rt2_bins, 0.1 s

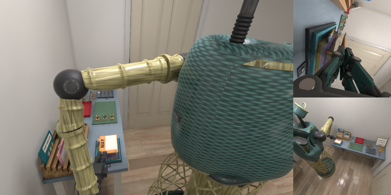R 506 -177 872, -16 -98 -7, 0 -7 100, 3. Base. Camera 441 429 1596, -23 -84 -50, -97 21 8

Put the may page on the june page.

0 128 128 126 128 128 128 255 128 128 128
